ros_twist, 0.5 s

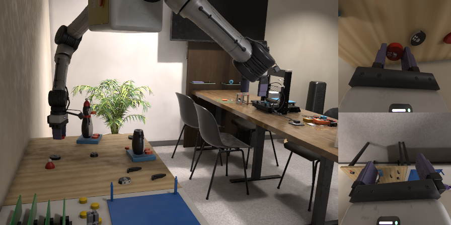R 536 -103 1136, 0 0 -100, 0 -100 0, 94. L -180 360 886, 0 0 -100, -50 -86 0, 37. Base. Camera -377 -1110 1323, 45 87 -22, 89 -45 4

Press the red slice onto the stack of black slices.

right_twist: {linear: {x: 0.000, y: 0.000, z: 0.000}, angular: {x: 0.00, y: 0.00, z: 0.00}}
right_gripper: {position: 0.094}
left_twist: {linear: {x: 0.218, y: -0.124, z: 0.092}, angular: {x: -0.01, y: 0.01, z: -0.79}}
left_gripper: {position: 0.028}
cmd_vel: {linear: {x: 0.000, y: 0.000}, angular: {z: 0.000}}
